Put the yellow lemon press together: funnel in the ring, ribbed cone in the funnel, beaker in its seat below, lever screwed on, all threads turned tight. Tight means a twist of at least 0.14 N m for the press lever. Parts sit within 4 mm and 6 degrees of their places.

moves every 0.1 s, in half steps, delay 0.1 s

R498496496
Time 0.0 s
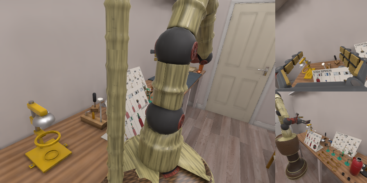C523 R525531465404507527527534590132e546460380

B500499501
B500495504
B499490509
B498485514
B498480519
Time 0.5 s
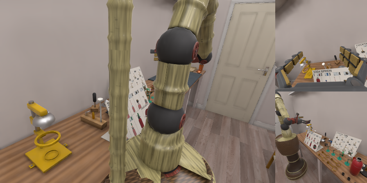C523 R525531466403507524525534590132e549460381

B498476523
B498471527
B498466531
B498462536
B497458539
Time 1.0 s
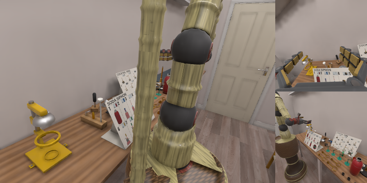C523 R528531470401507515516534593132e560460388

B497454543
B497451546
B497448549
B497445551
B497442553
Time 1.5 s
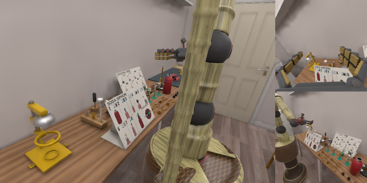C523 R531531477400507500502534594132e573460399

B497440555
B497439557
B498438558
B498437559
B497436559
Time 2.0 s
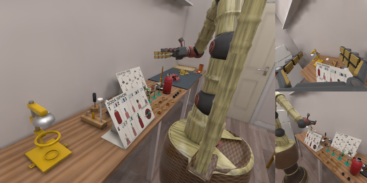C523 R534531488403507478481534592132e594460423

B497437559
B497437559
B497438558
B497439557
B497441555
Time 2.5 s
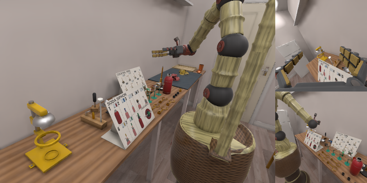C523 R535531499410507458463534586132e607460447

B497443553
B497445551
B498448549
B498451546
B497454542
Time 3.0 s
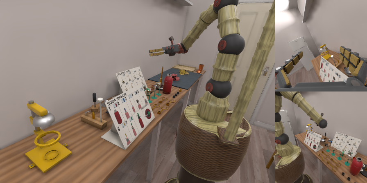C523 R534531507418507444449534579132e612460466

B497458539
B498462535
B498467531
B498471527
B498476523
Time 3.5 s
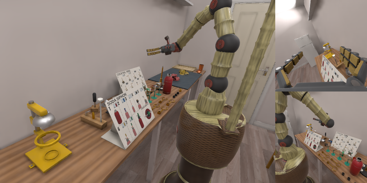C523 R532531514426507433439534571132e616460486

B498480518
B499485514
B499490509
hold
hold
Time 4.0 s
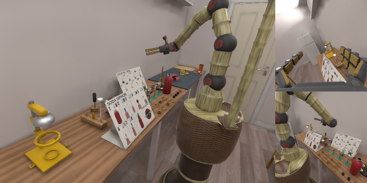C523 R531531516429507430435534568132e616460492

hold
R497506499502500499460
R489520505504498498460
R476542510508498499460
R463562511514498496500
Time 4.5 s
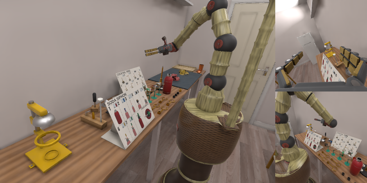C523 R528535517430509429435533569127e614461495

R454580510517496495460
R448590511521494493460
R444596512521494493460
R443596515523494493460
R444594517526494494460
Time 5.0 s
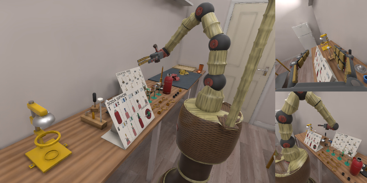C523 R514559521435525428432525569084e601469508

R442592518527492493468
R442592518527488493500
R442594518527486493500
R442596518527488493500
R446596516526488496500
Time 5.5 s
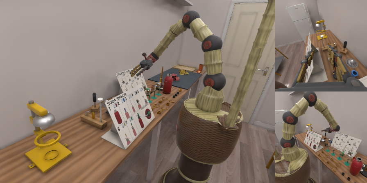C523 R499584526446545429426513565052e586480518

R449596513524488496500
R453598511524488494500
R454600510522490495500
R456602510520490496500
R459602511518490497500
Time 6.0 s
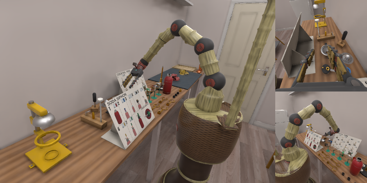C523 R486610530456560433419505558052e570494525

R459598511518490497500
R464586508516492498500
R469570504514494498500
R482546503511496500500
R490526502506498500500
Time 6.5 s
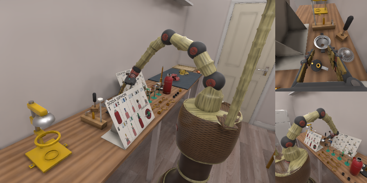C523 R477632532463568437414501552052e559508528

R496508500504500500500
hold
hold
hold
hold
hold
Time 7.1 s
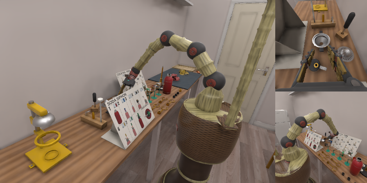C523 R476633532463570439414500551052e558509528

R504496498
R505494496
hold
R503494497
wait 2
R500502496
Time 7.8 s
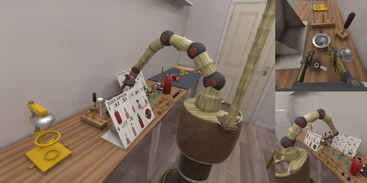C523 R476633532463570439414500552052e558509528

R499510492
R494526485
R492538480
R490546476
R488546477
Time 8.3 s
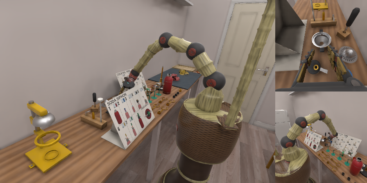C523 R474641529463569438414500551052e555514528

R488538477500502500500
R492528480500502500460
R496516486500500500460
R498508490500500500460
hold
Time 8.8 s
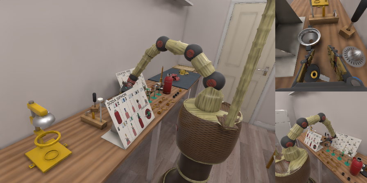C523 R472648525463569438414500552052e551519527

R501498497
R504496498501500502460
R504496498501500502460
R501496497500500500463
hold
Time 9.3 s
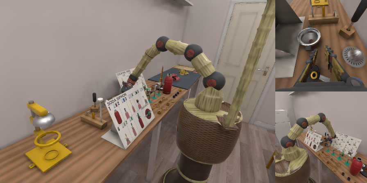C523 R472648525462569438415500552019e551519527

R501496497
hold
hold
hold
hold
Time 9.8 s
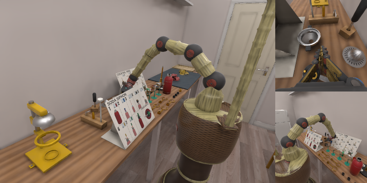C523 R472648525463569438415500552000e551519527

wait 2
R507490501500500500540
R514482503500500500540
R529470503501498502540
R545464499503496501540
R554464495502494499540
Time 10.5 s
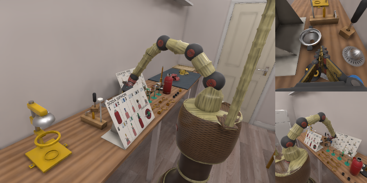C523 R476645525463569438414500551002e555514527

R553468491499494498540
R543482489499494498540
R526490489500496500500
R514496492
hold
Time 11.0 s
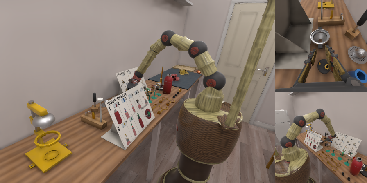C523 R486640524465570437412499548044e559508526

hold
hold
hold
R499500492
R496508484
R491520473
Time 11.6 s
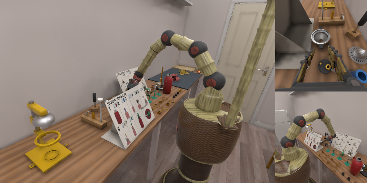C523 R485640523466570437412500548053e559509526

R486526467
R485528465
R487526469500500500460
R493518477500500500460
R497510488500500500460
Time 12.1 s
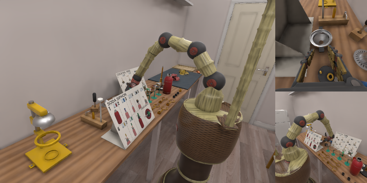C523 R482648515466570437412500547053e554513523

R500500496
hold
R501496497501500502460
R501498497500500500460
R501496497500500500466
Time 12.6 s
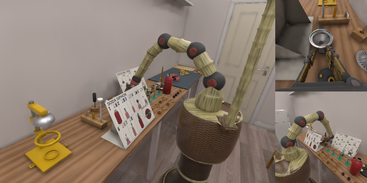C523 R481649515466570437412500547030e554514523

hold
hold
hold
hold
R504486498
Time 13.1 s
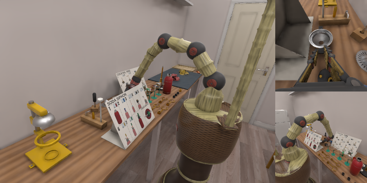C523 R481649515466570437412500547021e554514523

R503472497498500501500
R502446495497500503500
R502424490493498505500
R502402484490496506500
R501394476487496505500
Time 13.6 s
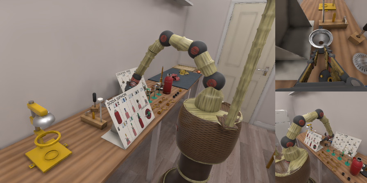C523 R482637513465567435412499547021e558505521

R497392467487498505500
R493394457489500505500
R490396450493504503500
R487402443498508501500
R484408435502512499500
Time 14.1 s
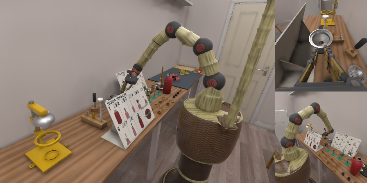C523 R480613505462561430412500547021e564493513

R480412430505514496500
R475418426507516495500
R472426423507514495500
R466438419505512496500
R460450415505512496500
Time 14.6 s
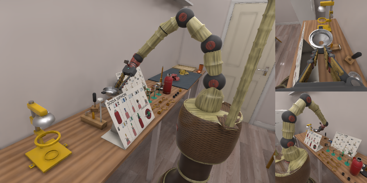C523 R473591485456566440419500559021e575474492

R455468408505508496500
R453484407504504498500
R449504409502502499500
R446518412500500500500
R447530416500496500500
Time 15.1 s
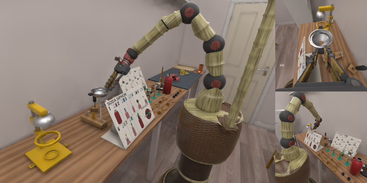C523 R460587462455570445423500563021e571474480

R446538418499494503500
R447544420499494503500
R447546420499494503500
R448546422499492503500
R446548423497492503500
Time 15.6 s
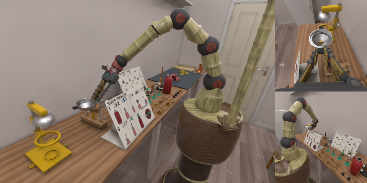C523 R446598440458571443419500559021e556485473

R447548425497492503500
R448546428498494501500
R456538436499494503500
R464532446499496503500
R476520464
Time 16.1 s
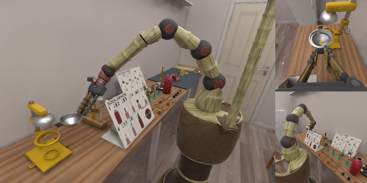C523 R432611421462570440416500554021e542498465

R488510481498498501500
R496502495
hold
R502496504
hold
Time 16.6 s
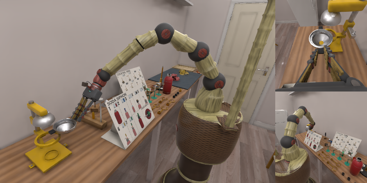C523 R429613416462570439415500553021e540501463

hold
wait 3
R504494505
hold
R504496505
R503496503
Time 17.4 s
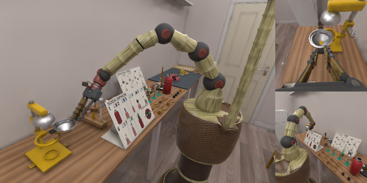C523 R429613417462570439415500553021e540501464

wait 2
R496496500
R487496495
R473496487
R459496480499502503500
R446500475
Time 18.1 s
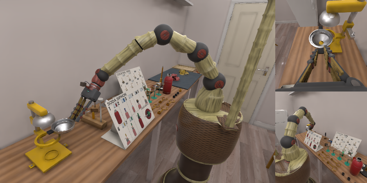C523 R425613415462570439415500553021e537504462

R441504473
R449512476
R461518484
R476524490
R490526496
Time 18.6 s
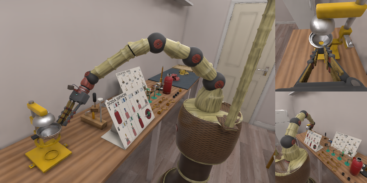C523 R412618409462570439415500553021e529516459

R497526499
R503522501
R503516503
R503512503
R503504503
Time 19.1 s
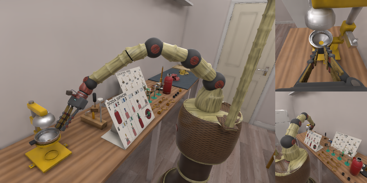C523 R410624408461569439416500554021e527520459

R504502500
hold
hold
R503496503
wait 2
R503496501502500499516
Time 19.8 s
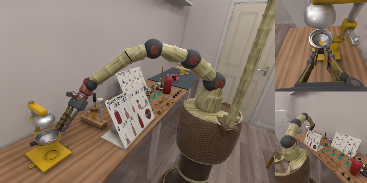C523 R411625408461569439416500554021e527521459

hold
hold
hold
hold
hold
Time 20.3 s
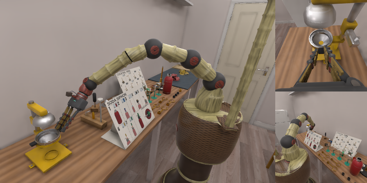C523 R410625408462570440416500554025e527521459

hold
hold
R503496503
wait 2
R508488510498500501540
R513480521498502501500
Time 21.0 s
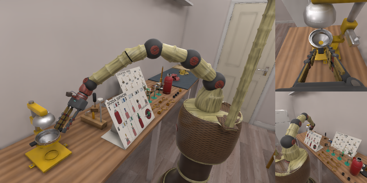C523 R410625408462570440416500554037e527520459

R519464540500504500500
R525454559502508499500
R527446580502512499500
R528448592502518499500
R522452606502524499500
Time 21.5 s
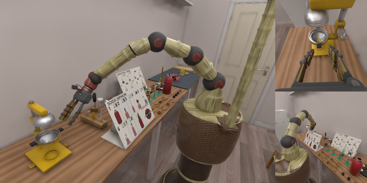C523 R416616422457570443420500560064e535507466

R521458608501526497500
R520464611501528497500
R523468612503530497500
R527476612503530497500
R530480613503530497500
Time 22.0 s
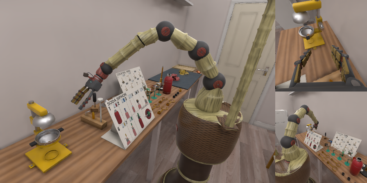C523 R421607450446571456437500578077e545495475

R531486615501532497500
R533490614502532499500
R534500614503532497500
R535506611503530497500
R535514611501528497500
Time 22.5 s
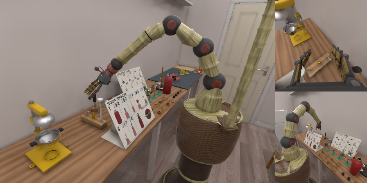C523 R428605478437573473461500592077e554488483

R537520610501526497500
R535526609502524499500
R535532605502522499500
R534542603502518499500e490522543
R531546600502516499500
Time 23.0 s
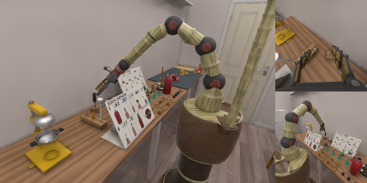C523 R437612506434574487481500598077e557490493

R528554599502514499500
R529558594499512498500
R527556591500510500500
R527556586502508499500
R525552574502506499500
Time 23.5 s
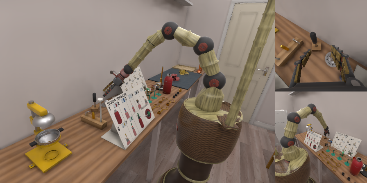C523 R444627531433574494491501600077e555500505

R519542561501506502500
R513528542
R510516524502504499500
R505504511
hold
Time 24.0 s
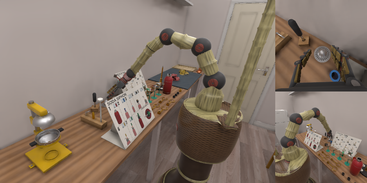C523 R447636544433574496494500600077e554506511

R503496497
hold
hold
hold
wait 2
R501496493
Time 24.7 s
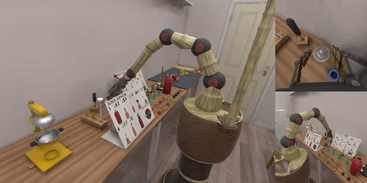C523 R447636544433575497495500600077e554506511

hold
hold
hold
R501504497
R498514496
R496530495
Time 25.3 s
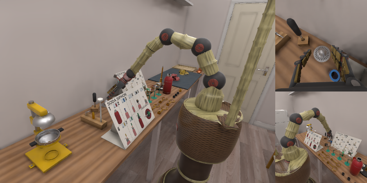C523 R447637543434575497495500600077e554507511

R492542497
R490552498
R484552498
R484542498
R486530497501500502460
